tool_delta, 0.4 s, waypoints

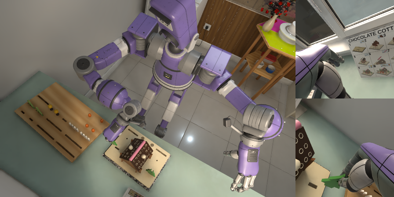R -45 936 376, -14 99 9, -66 -2 -75, 0, tips 15 40 124, 18 51 125, 7 45 63, -10 43 56. L 386 661 177, 0 100 0, -3 0 100, 96, tips 15 12 123, 21 -106 124, 4 -106 125, -13 -107 122. Base. Camera 1057, 12 82 56, 99 -14 0

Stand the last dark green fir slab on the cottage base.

R533489525500500500500t502512496i501488495m500500500r500500500 L500500500500500500500
